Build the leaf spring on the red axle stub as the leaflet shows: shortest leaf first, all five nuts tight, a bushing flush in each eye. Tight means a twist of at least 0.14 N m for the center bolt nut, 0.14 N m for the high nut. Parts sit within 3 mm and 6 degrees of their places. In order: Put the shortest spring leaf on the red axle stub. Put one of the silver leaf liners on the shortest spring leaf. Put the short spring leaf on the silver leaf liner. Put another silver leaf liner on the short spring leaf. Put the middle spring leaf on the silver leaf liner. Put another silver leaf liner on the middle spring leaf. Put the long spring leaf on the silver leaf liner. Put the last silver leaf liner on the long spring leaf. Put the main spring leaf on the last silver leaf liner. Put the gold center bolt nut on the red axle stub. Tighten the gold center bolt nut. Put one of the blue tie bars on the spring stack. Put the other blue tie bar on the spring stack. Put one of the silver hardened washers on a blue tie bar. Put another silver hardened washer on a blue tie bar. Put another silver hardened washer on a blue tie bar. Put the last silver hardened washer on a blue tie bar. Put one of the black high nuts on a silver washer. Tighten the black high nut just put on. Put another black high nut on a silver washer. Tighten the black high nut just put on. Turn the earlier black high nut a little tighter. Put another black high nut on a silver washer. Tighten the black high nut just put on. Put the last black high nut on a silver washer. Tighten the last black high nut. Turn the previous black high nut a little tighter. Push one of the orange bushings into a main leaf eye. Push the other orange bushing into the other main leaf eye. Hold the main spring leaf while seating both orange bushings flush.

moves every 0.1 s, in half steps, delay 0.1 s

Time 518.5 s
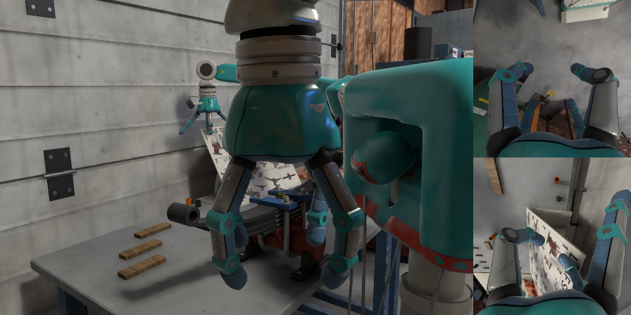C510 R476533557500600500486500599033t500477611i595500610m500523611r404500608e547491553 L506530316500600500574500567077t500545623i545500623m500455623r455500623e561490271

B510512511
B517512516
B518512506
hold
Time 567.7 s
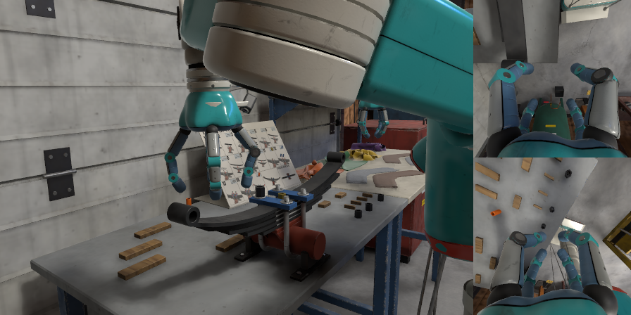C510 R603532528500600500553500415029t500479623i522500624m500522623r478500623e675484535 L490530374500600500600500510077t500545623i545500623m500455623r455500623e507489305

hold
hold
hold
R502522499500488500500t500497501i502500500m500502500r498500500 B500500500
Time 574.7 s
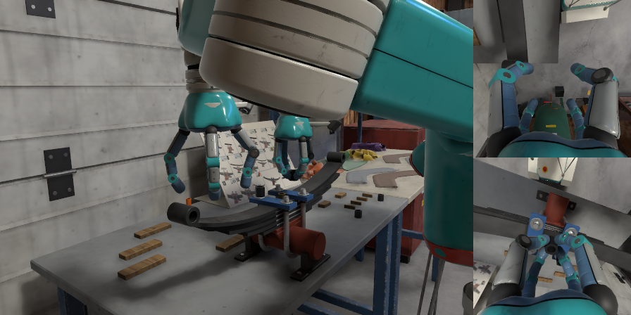C510 R527543442501600500410501456014t500486623i514500623m500513623r485500623e574499496 L489531374500600500600500510077t500545623i545500623m500455623r455500623e507490306

R478500474500476503500i487499493r512499494
R493498488500488503500i487498493r513498494
Ri487498493r513498494
Ri487498493r512498494
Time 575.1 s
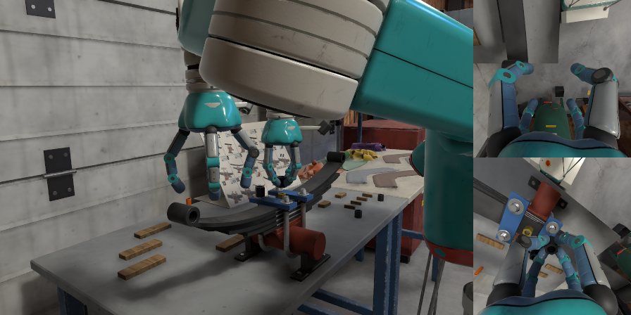C510 R522544435500600500423500436014t500486623i514500623m500513623r485500623e571499488 L489531374500600500600500510077t500545623i545500623m500455623r455500623e507490306

R500496500i487498493r512498494
Ri487498493r512498494
Ri487498493r512498494
Ri487498493r512498494
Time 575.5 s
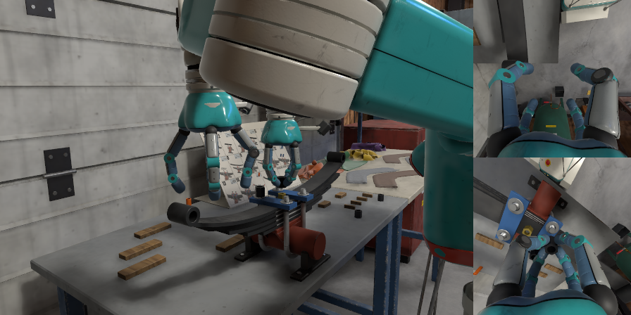C510 R521544435500600500423500436014t500486623i514500623m500513623r485500623e571499488 L489531374500600500600500510077t500545623i545500623m500455623r455500623e507490306

Ri487498493r512498494
Ri487498493r512498494
Ri487498493r512498494
R504498499i487498493r512498494
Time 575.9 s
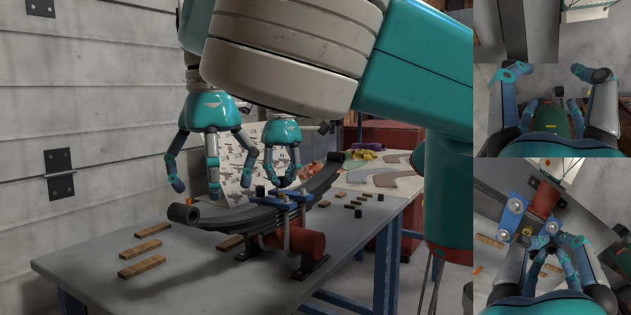C510 R522544435500600500423500436014t500486623i514500623m500513623r485500623e571499488 L489531374500600500600500510077t500545623i545500623m500455623r455500623e507490306

R512506498i487498493r512498494
R517514496i487498493r512498494
R515514496i487498493r512498494
R506510498i487498493r512498494
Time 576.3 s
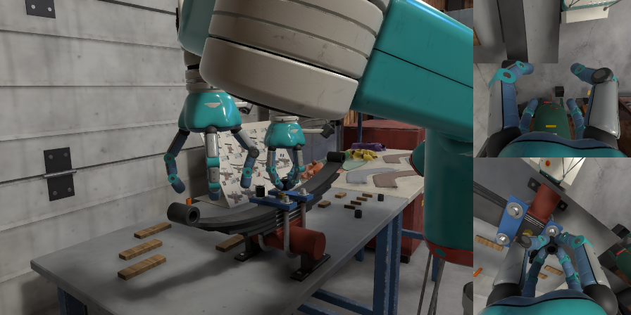C510 R524546435500600500423500436014t500486623i514500623m500513623r485500623e572500489 L489531374500600500600500510077t500545623i545500623m500455623r455500623e507490306

R502504499i487498493r512498494
Rt500510495i487498493r512498494
Ri487498493r512498494
Ri487498493r512498494
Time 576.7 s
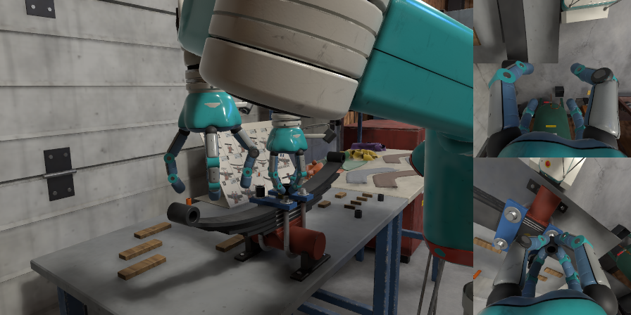C510 R524548435500600500423500436014t500486623i514500623m500514623r485500623e572501489 L489531374500600500600500510077t500545623i545500623m500455623r455500623e507490306

Ri487498493r512498494
R503498500i487498493r512498494
R503500500i487498493r512498494
R500502500i487498493r512498494
R499500498i487498493r512498494
R499500498i487498493r512498494
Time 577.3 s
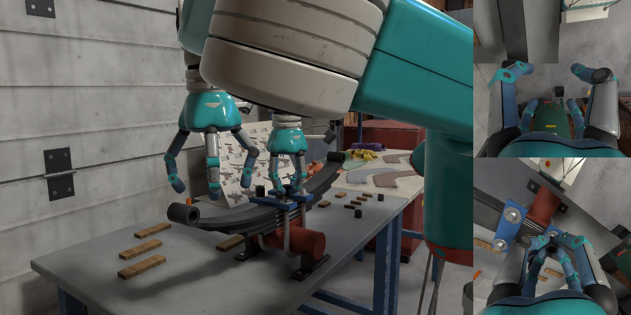C510 R524549435500600500423500436014t500486623i514500623m500514623r485500623e572501490 L489531374500600500600500510077t500545623i545500623m500455623r455500623e507490306

Ri487498493r512498494
R502500499i487498493r512498494
R502502499i487498493r512498494
R502504499i487498493r512498494
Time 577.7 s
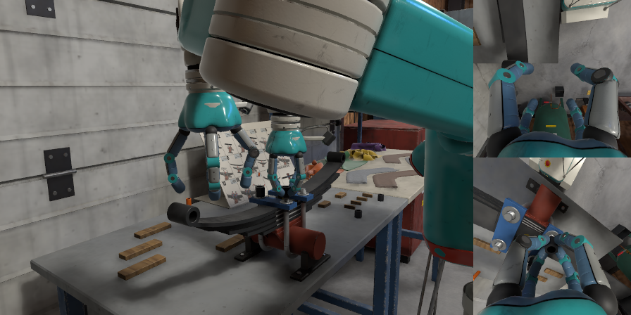C510 R524550435500600500423500437014t500486623i514500623m500513623r485500623e572502489 L489531374500600500600500510077t500545623i545500623m500455623r455500623e507490306

R502502499i487498493r512498494
R502496499i487498494r512498495
Ri487498494r512498495
Ri487498493r512498494
Ri486498493r512498494
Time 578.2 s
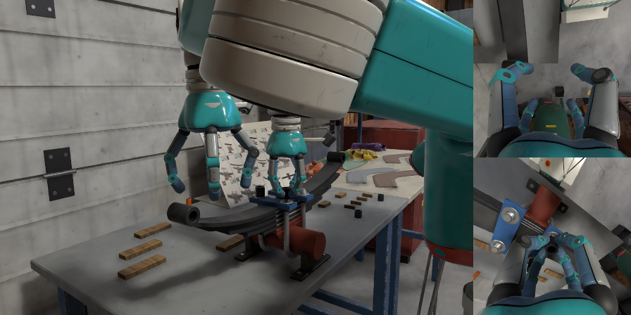C510 R524550435500600500423500436014t500486623i514500623m500514623r485500623e572502489 L489531374500600500600500510077t500545623i545500623m500455623r455500623e507490306

Ri487498493r512498494
Ri487498493r512498494
R502498499500508500500t500513493i482497490m501482490r517497491
R502498499500530500500t500517490i477497486m501477486r522497487
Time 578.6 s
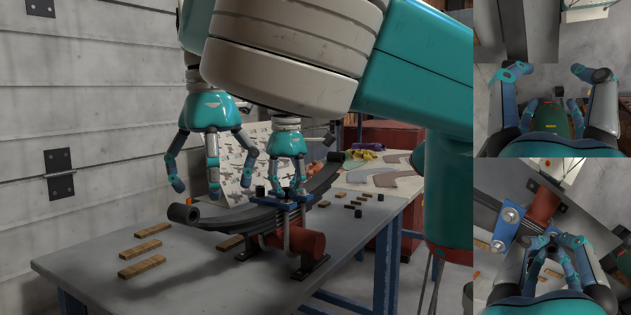C510 R524550435500600500422500437014t500486623i514500623m500514623r485500623e572502489 L489531374500600500600500510077t500545623i545500623m500455623r455500623e507490306

R500498500502556499500i477497485m501477485r522497487
R500496500502586499500i477497485m501477485r522497487
R500496500500606500500i477497485m501477485r522497487
R500496500500612500500i477497486r522497487
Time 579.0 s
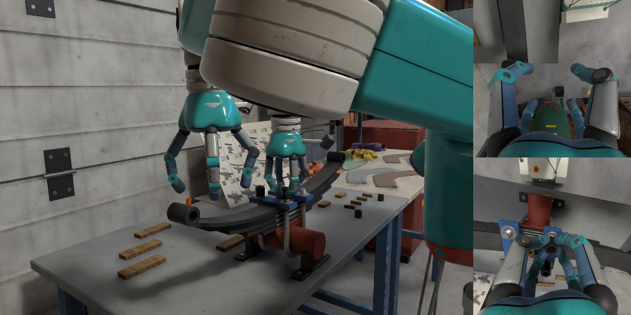C510 R524550435500600500400500494014t500486623i513500623m500513623r485500623e571502489 L489531374500600500600500510077t500545623i545500623m500455623r455500623e507490306

R502496499500614500500t500517490i477497486r522497487
R502496499500612500500i477497486r522497487
R502496499500614500500i477497486r522497487
R502496499500612500500i477497486r522497487
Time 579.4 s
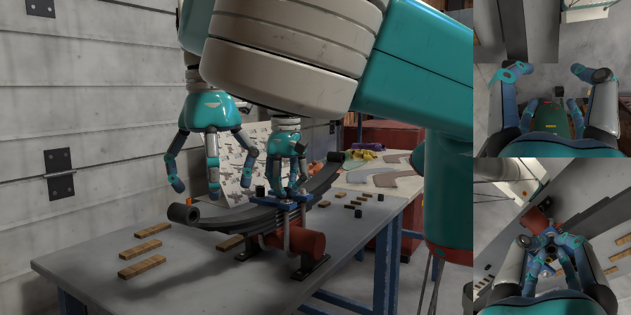C510 R524550435500600500423500564014t500486623i513500623m500513623r485500623e572501489 L489531374500600500600500510077t500545623i545500623m500455623r455500623e507490306

R502496499499612498500i477497486r522497487e499506498
R502496499499614498500i477497486r522497487
R502496499500614500500i477497486r522497487 L502498499
R502496499500612500500i477497486r522497487
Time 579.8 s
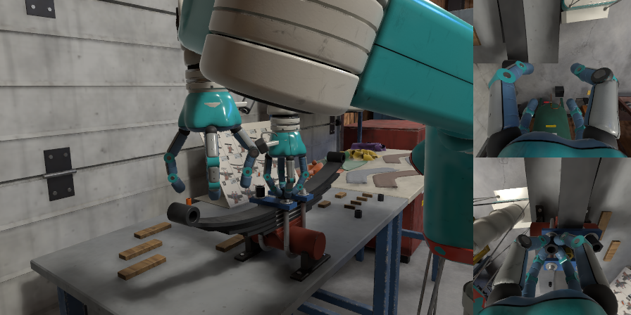C510 R524550435500600500510500600014t500486623i513500623m500513623r485500623e572502489 L489531374500600500600500510077t500545623i545500623m500455623r455500623e507490305

R502496499500614500500i477497486r522497487
R502496499502614499500i477497486m501477485r522497487
R502496499502612499500i477497486r522497487
R502496499500614500500i477497486r522497487
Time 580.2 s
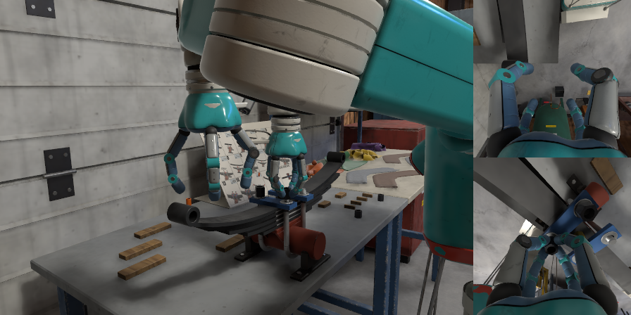C510 R524550435500600501575499566014t500486623i513500623m500513623r485500623e572501489 L489531374500600500600500510077t500545623i545500623m500455623r455500623e507490305

R502496499500614500500i477497486m501477485r522497487
R502496499500614500500i477497485m501477485r522497487e500506500
R502496499500614500500i477497485m501477485r522497487
R502494499499614498500i477497485m501477485r522497487
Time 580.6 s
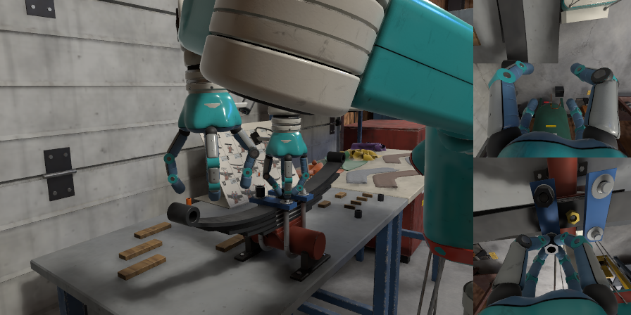C510 R524550435500600500599500485014t500486623i513500623m500513623r485500623e572501490 L489531374500600500600500510077t500545623i545500623m500455623r455500623e507490305

R500494497499614498500i477497485m501477485r522497487
R500494497502614499500i477497485m501477485r522497487
R502494499502612499500i477497485m501477485r522497487
R502494499500612500500i477497485m501477485r522497487
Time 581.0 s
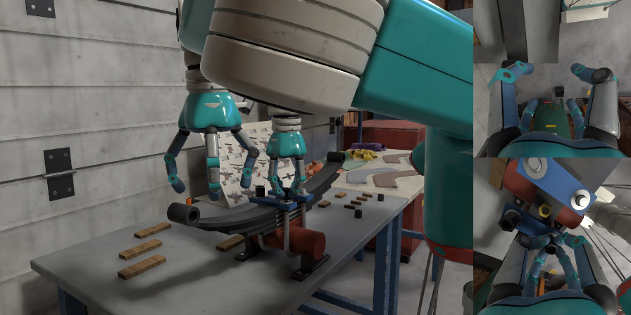C510 R524550435500600500553500415014t500486623i513500623m500513623r485500623e572501489 L489531374500600500600500510077t500545623i545500623m500455623r455500623e507490305

R500494500500614500500i477497485m501477485r522497487
R500494500500614500500i477497485m501477485r522497487
R500494500500596500500i477497485m501477485r522497487
R500494500500552500500i477497485m501477485r522497487
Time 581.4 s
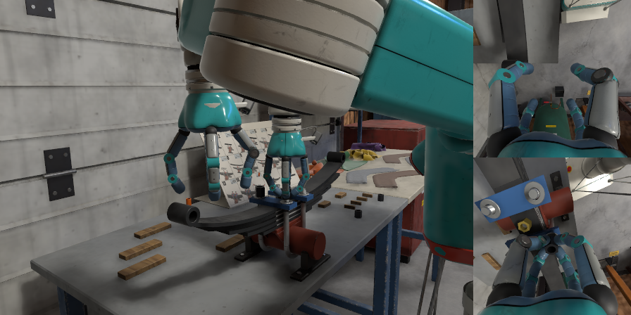C510 R524550435500600500472500404014t500486623i513500623m500513623r485500623e572501490 L489531374500600500600500510077t500545623i545500623m500455623r455500623e507490305

Ri477497485m501477485r522497487
Ri477497485m501477485r522497487
Ri477497485m501477485r522497487
Ri477497485m501477485r522497487
